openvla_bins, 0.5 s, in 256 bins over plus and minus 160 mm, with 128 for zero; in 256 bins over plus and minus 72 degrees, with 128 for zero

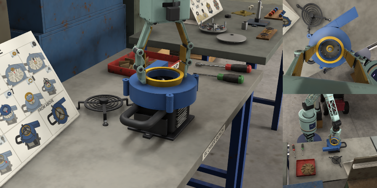R 63 -61 1229, 0 92 40, 92 -16 36, 119. Base. Camera 603, 0 -92 -40

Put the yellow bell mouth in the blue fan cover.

128 128 128 128 128 128 206 128 128 128
